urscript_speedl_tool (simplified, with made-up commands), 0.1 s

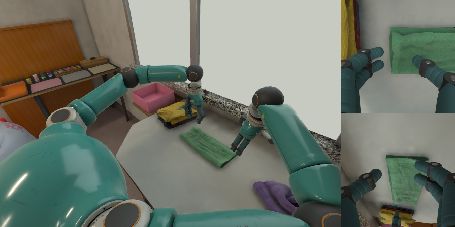R 233 472 461, -3 96 26, -77 14 -62, 50, tips 0 -34 145, 12 33 147, -12 33 147. L 79 504 690, 0 100 0, 56 0 -83, 44, tips 0 31 145, 12 -30 147, -12 -30 147. Base. Camera 598, -4 56 83, 100 8 0

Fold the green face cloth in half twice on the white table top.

right: speedl(in_tool([0.000, 0.000, 0.000, 0.00, 0.00, 0.00]), a=5)
right: rq_move(153)
right: set_thumb([0.000, 0.000, 0.000])
right: set_index([0.000, 0.000, 0.000])
right: set_middle([0.000, 0.000, 0.000])
left: speedl(in_tool([0.000, 0.000, 0.000, 0.00, 0.00, 0.00]), a=5)
left: rq_move(167)
left: set_thumb([0.000, 0.000, 0.000])
left: set_index([0.000, 0.000, 0.000])
left: set_middle([0.000, 0.000, 0.000])
set_base([0.000, 0.000, 0.00])
